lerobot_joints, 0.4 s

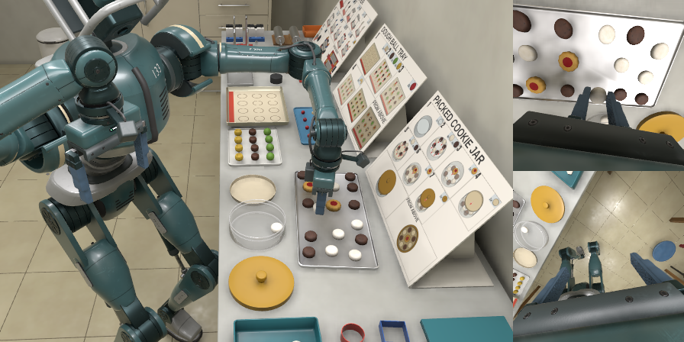R joints 127 57 -87 116 -55 110 -114, 324 -230 330, 0 0 -100, 0 -100 0, 110. L joints 90 41 -97 92 -90 83 -103, 501 201 66, 0 0 -100, 44 -90 0, 29. Torso joints 337. Base. Camera 886 -596 821, -47 65 -60, 80 60 1
{"right_j1.pos": 126.9, "right_j2.pos": 57.0, "right_j3.pos": -86.8, "right_j4.pos": 116.3, "right_j5.pos": -55.1, "right_j6.pos": 110.2, "right_j7.pos": -113.7, "right_grip.pos": 100, "left_j1.pos": 90.1, "left_j2.pos": 41.0, "left_j3.pos": -96.9, "left_j4.pos": 91.7, "left_j5.pos": -90.2, "left_j6.pos": 83.3, "left_j7.pos": -103.1, "left_grip.pos": 26, "t1.pos": 336.7, "forward.pos": 0.0, "left.pos": 0.0, "turn_left.pos": 0.0}

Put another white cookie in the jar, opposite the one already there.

{"right_j1.pos": 127.0, "right_j2.pos": 57.0, "right_j3.pos": -86.8, "right_j4.pos": 116.3, "right_j5.pos": -55.1, "right_j6.pos": 110.2, "right_j7.pos": -113.7, "right_grip.pos": 100, "left_j1.pos": 93.6, "left_j2.pos": 38.0, "left_j3.pos": -95.7, "left_j4.pos": 106.4, "left_j5.pos": -88.1, "left_j6.pos": 86.0, "left_j7.pos": -79.0, "left_grip.pos": 24, "t1.pos": 336.4, "forward.pos": -0.1, "left.pos": 0.0, "turn_left.pos": 0.0}
